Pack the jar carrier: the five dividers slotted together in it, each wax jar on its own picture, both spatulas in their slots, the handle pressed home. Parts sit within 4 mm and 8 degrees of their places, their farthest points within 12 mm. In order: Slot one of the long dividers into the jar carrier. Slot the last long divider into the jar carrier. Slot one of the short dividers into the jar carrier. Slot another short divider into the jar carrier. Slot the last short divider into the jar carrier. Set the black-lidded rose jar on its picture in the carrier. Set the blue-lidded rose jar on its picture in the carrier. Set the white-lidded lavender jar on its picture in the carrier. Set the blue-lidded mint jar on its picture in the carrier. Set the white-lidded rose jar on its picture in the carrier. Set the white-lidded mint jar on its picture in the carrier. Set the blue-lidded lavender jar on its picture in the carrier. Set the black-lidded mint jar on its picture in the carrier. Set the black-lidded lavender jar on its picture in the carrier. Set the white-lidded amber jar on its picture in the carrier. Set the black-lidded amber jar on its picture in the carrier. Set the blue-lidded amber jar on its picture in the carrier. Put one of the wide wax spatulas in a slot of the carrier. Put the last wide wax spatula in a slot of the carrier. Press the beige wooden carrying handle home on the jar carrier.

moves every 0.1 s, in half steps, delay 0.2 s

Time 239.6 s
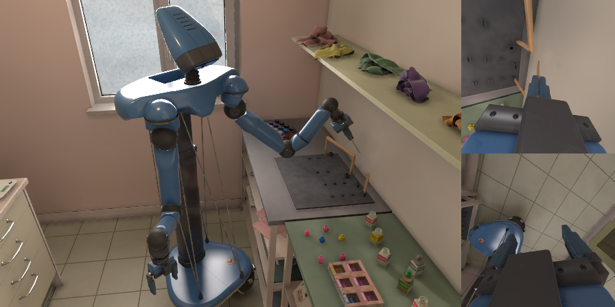C531 R424784477500600493429495429094e423754556 L650709643559581503580441509003e567724642

L459558547504500508500
L469570534501500514500
L478572521500500518500
L486566511498500519500
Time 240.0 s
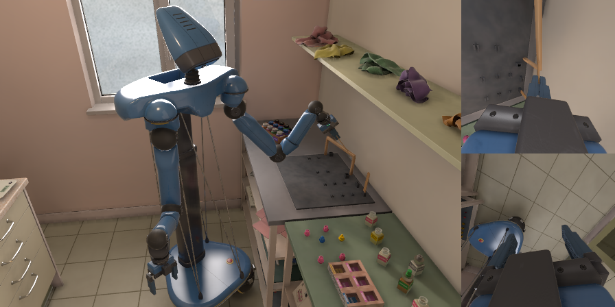C531 R424784477500600493429495429094e423754556 L638717656560579506579439507003e556735648

L492548504499500514500
L496528502499500507500
L497512500499500504500
L500502500
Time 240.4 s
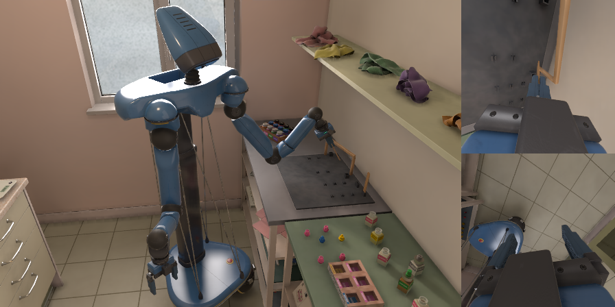C531 R424784477500600493429495429094e423754556 L635731659550586506586450508003e551738650

hold
L500500500
hold
hold
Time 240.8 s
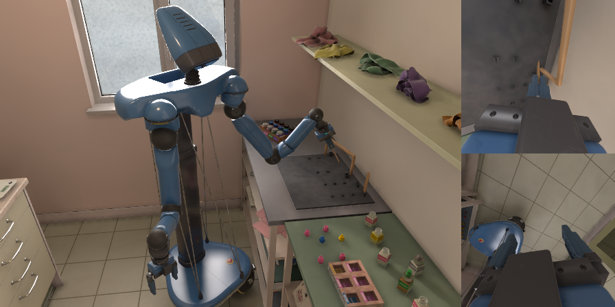C531 R424784477500600493429495429094e423754556 L635732659548587505587451508003e551738650

hold
hold
L501500498
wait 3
B498502500
B491508500
B481516500
